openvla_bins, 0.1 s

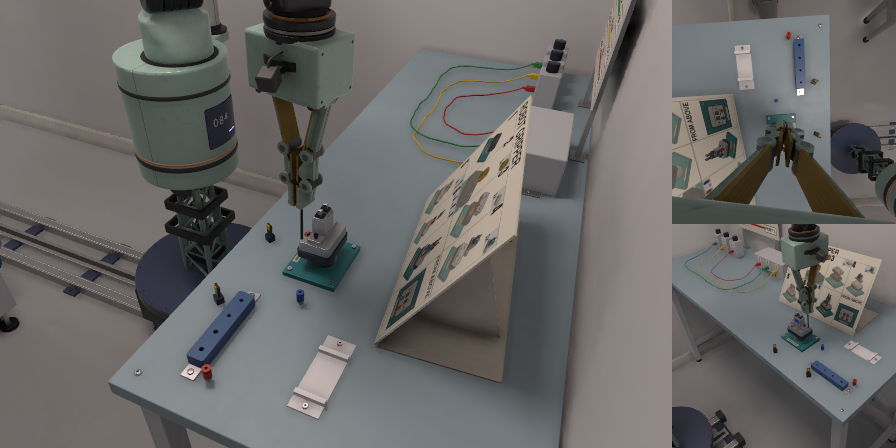R -53 -50 780, -3 80 60, -81 -37 45, 3. Camera 629, 2 -79 -61

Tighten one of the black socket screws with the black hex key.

133 127 131 127 134 132 0
